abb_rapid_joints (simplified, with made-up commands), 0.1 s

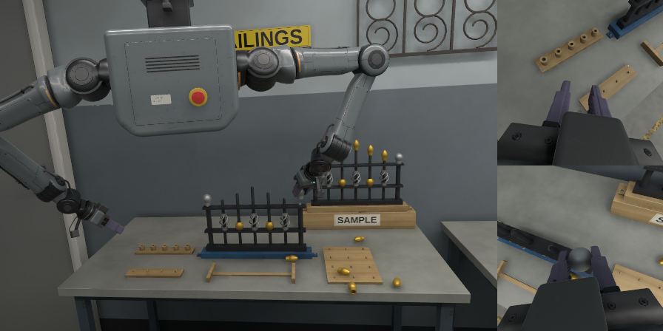R joints -29 97 -64 127 47 -12 58, 229 -400 1026, 67 19 -72, 28 -96 1, 33. L joints -17 74 -44 109 -7 8 31, 277 290 938, 37 -61 -70, -86 -52 0, 29. Torso joints 637. Base. Camera -1088 -66 1468, 97 -11 -24, -12 -99 -6
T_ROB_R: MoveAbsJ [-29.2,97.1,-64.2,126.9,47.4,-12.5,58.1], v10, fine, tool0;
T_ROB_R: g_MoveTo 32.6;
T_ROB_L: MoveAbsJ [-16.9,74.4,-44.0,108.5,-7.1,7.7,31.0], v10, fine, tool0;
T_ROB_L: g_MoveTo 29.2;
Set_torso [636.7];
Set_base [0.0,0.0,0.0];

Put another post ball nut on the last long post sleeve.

T_ROB_R: MoveAbsJ [-28.9,96.6,-63.9,126.4,46.8,-12.6,58.3], v40, fine, tool0;
T_ROB_R: g_MoveTo 0.0;
T_ROB_L: MoveAbsJ [-16.9,74.3,-44.0,108.5,-7.2,7.7,31.0], v10, fine, tool0;
Set_base [-0.2,0.0,0.0];
